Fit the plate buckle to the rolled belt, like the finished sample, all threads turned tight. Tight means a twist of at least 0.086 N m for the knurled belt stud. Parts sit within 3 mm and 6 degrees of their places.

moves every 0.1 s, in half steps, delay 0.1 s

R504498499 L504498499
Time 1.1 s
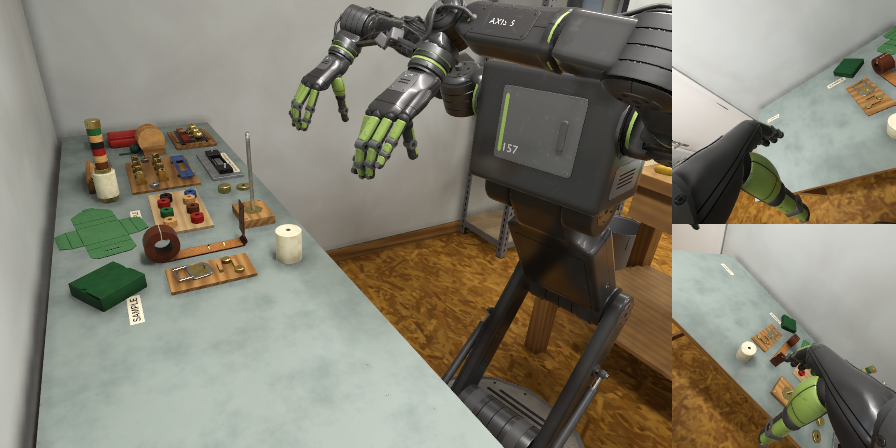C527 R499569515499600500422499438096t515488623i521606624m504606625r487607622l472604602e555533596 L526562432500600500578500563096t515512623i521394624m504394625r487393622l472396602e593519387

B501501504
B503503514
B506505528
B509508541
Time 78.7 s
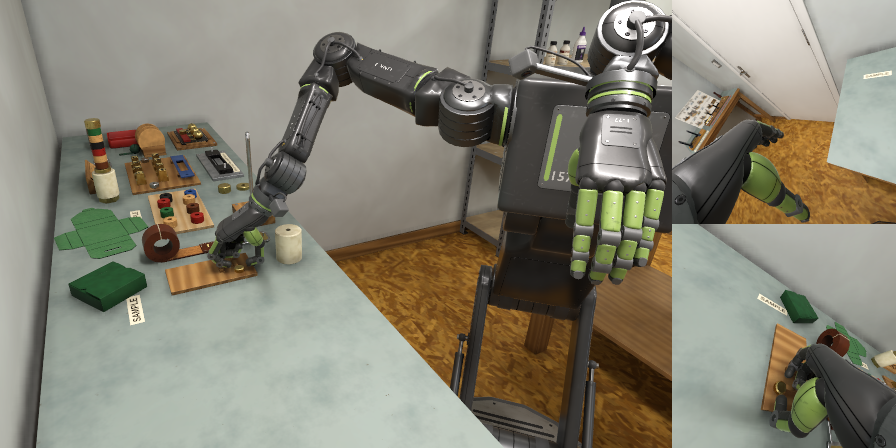C527 R457631460500600500403500478015t517526606i518568607m506544574r490540566l479539560e507537521 L573562367500600500530500595096t515512623i521394624m504394625r487393622l472396602e654519366

R500506500498480501500
R501508502498490501500
R503512501500496500500
hold
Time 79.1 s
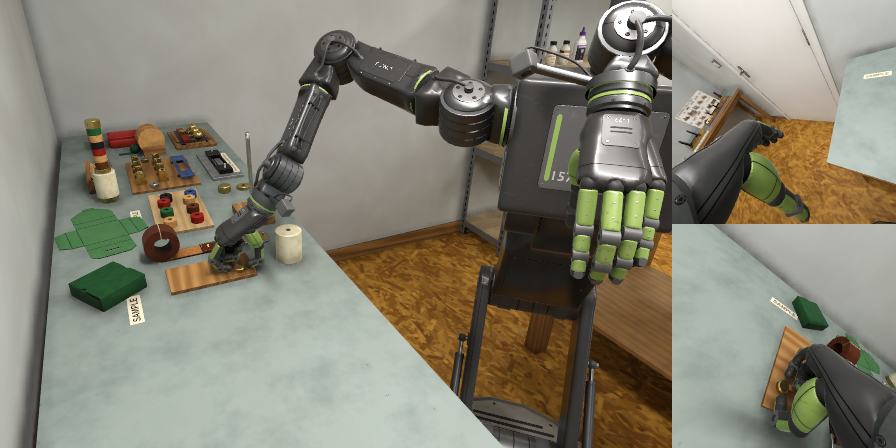C527 R456633460500600500405500468015t517526606i518568607m506544574r490540566l479539560e507537521 L574562367500600500530500595096t515512623i521394624m504394625r487393622l472396602e654519366

R503506501
Ri499500501
hold
hold
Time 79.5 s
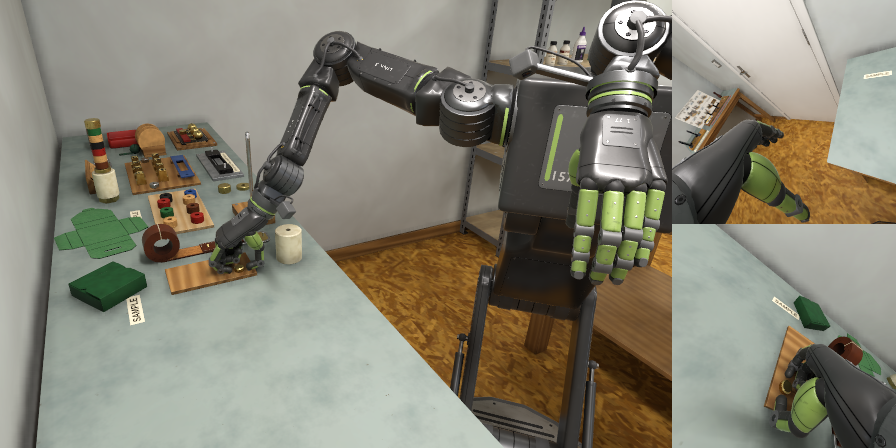C527 R456634460500600500405500467015t517526606i517568607m506544574r490540566l479539560e507537521 L573562367500600500530500595096t515512623i521394624m504394625r487393622l472396602e654519366

hold
R502496506t501505500i500496501
R502494508
Ri501495500
R503498501t500502500i501495500
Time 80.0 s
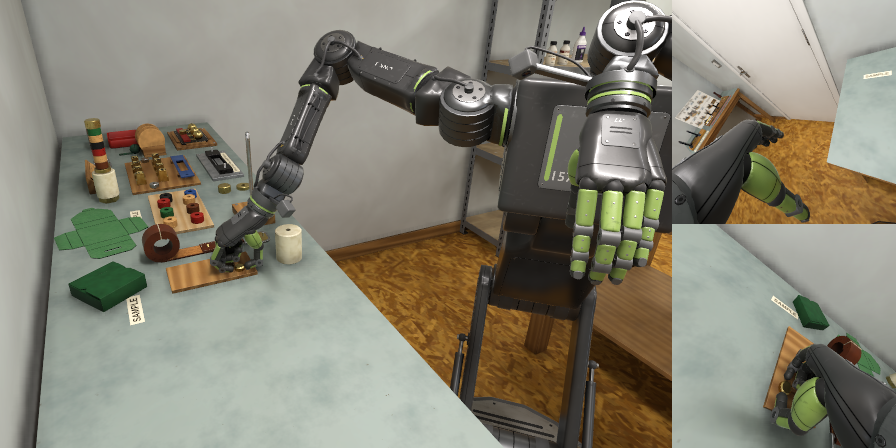C527 R456633461500600500405500468009t518530606i518564608m506544574r490540566l479539560e508536521 L573562367500600500530500595096t515512623i521394624m504394625r487393622l472396602e654519366

R502500499i501495500
R502500499t500502500i500495500
Rt500500499i500498499m500500499
R504498501t501503498i501496498m500500497r500500497l500500498
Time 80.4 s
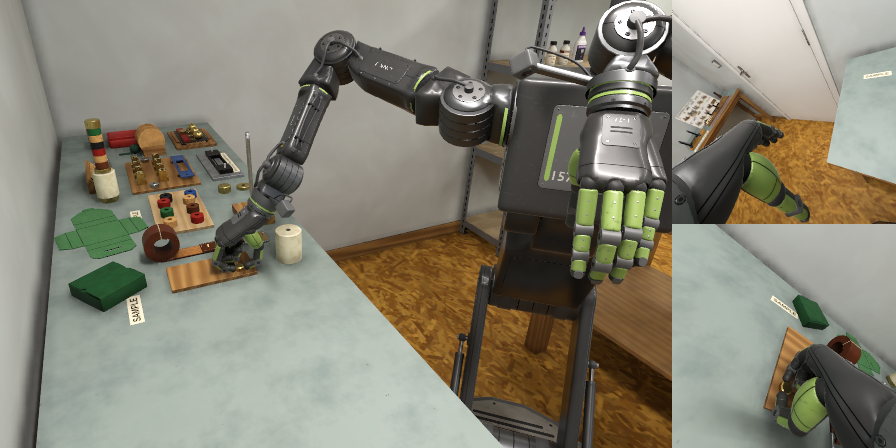C527 R456634461500600500405500468007t517530606i518560608m506544574r490540566l479539560e508537521 L574562367500600500530500595096t515512623i521394624m504394625r487393622l472396602e654519366

R503494501t501506497i501494496
R501486502m500500497r500500497l501500497
R496470506500502500500t500507497i501492496m500500497r500500497
R488458516500508500500i502491496m500500497l501501497
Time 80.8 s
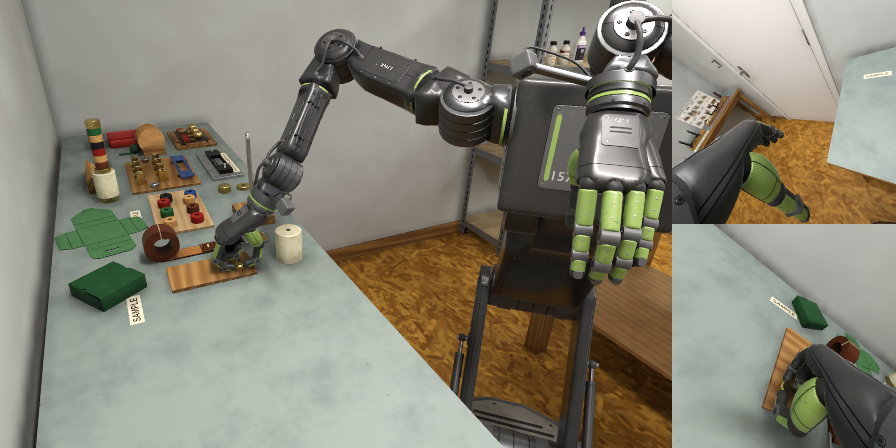C527 R456631461500600500405500469005t518532606i518561608m507544570r490540562l479539557e509535522 L573562367500600500530500595096t515512623i521394624m504394625r487393622l472396602e654519366

R469464539500524500500m500500497r500500497
R450476560501540502500m500500497l500500498
R440488569501550502500m500500497r500501497l500500498e499508503
R437492573500554500500
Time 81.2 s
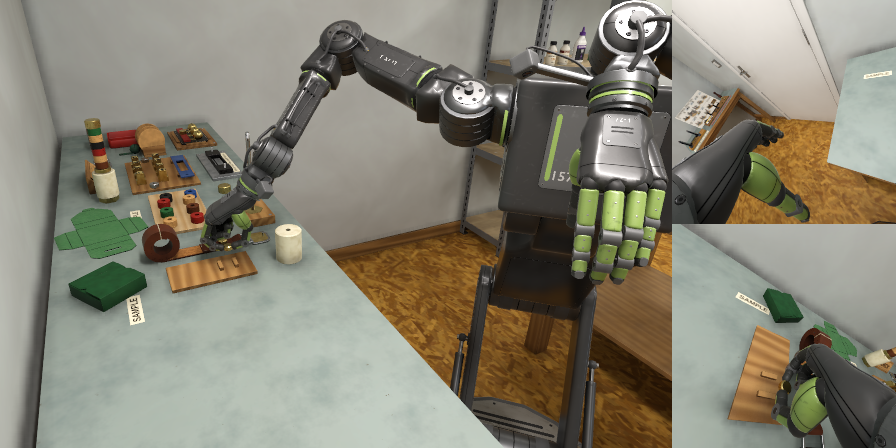C527 R444625475500600500400500500005t518532606i519560608m507544566r490540559l479540553e510532523 L573562367500600500530500595096t515512623i521394624m504394625r487393622l472396602e654519366

R444498566500550500500m500500497r500501498l500501498
R452506560501540502500
R469516539501524502500
R487522519501510502500m500501499r500501499l500501499
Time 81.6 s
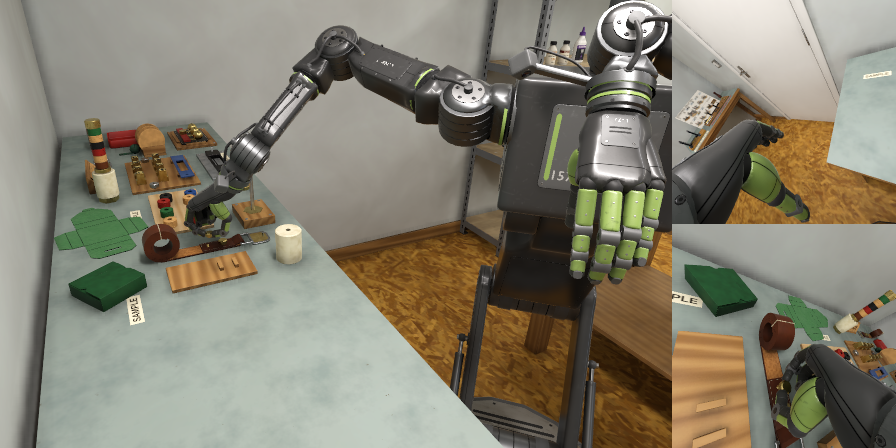C527 R435627485500600500403500524005t518532606i519560608m507544563r490541557l478541552e507535520 L573562367500600500530500595096t515512623i521394624m504394625r487393622l472396602e654519366

R498514507501504502500
hold
Rr499501499
hold
R500498500
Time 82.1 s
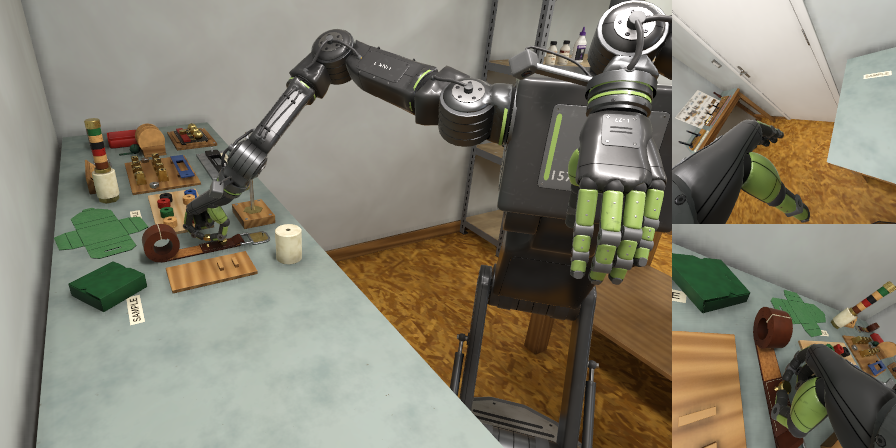C527 R434630486500600500403500526005t518532606i519560608m507545563r490542556l478542551e507536520 L574562367500600500530500595096t515512623i521394624m504394625r487393622l472396602e654519366

R499502498
R499504498
R500506500
R500508500
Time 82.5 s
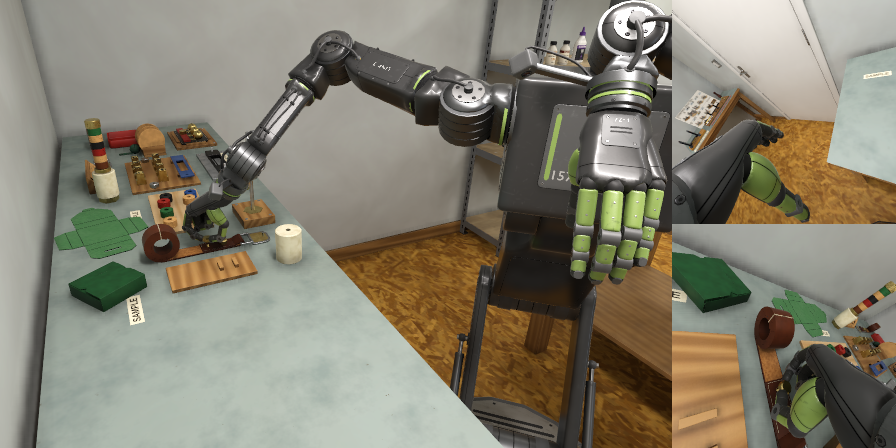C527 R434631486500600500403500526005t518532606i519560608m507545563r490542556l478542551e506537519 L573562367500600500530500595096t515512623i521394624m504394625r487393622l472396602e654519366

R502510499
R502510499
R502508499
R503508501
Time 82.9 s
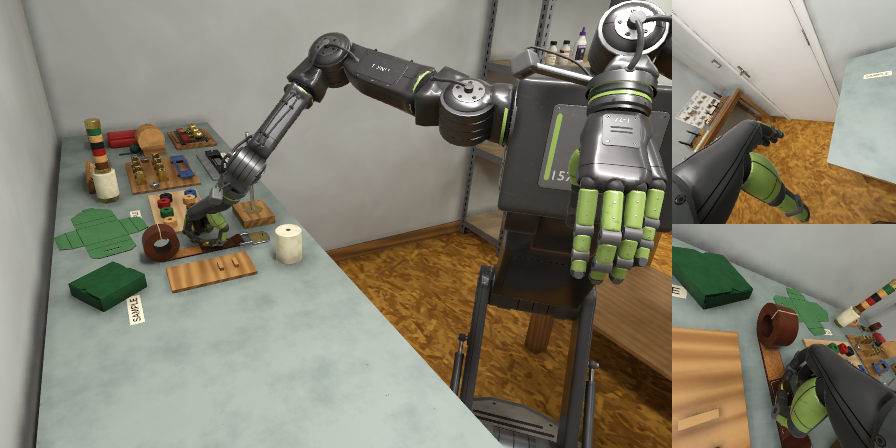C527 R434633486499600500403499526005t518532606i519561608m507545563r490542556l478542551e505538518 L574562367500600500530500595096t515512623i521394624m504394625r487393622l472396602e654519366

hold
hold
R503502501501506497500
R503500501501516497500
